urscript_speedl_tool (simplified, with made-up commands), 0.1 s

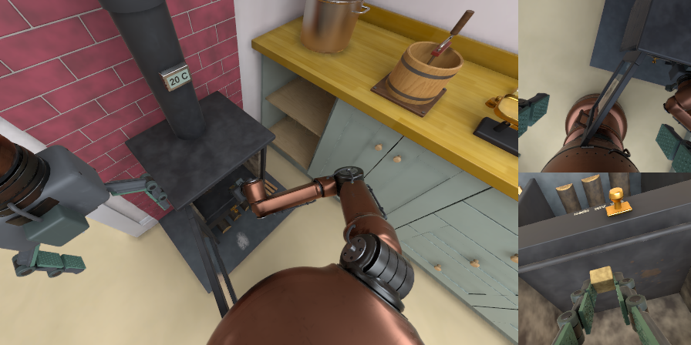R -123 872 424, -41 81 42, -72 0 -69, 27. L -232 346 84, 0 100 0, 73 0 69, 138. Camera 1381, 0 86 51, 100 0 0

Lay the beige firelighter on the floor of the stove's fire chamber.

right: speedl(in_tool([0.014, 0.023, 0.150, 0.02, -0.19, -0.03]), a=5)
right: rq_move(216)
left: speedl(in_tool([0.000, 0.000, 0.000, 0.00, 0.00, 0.00]), a=5)
left: rq_move(0)
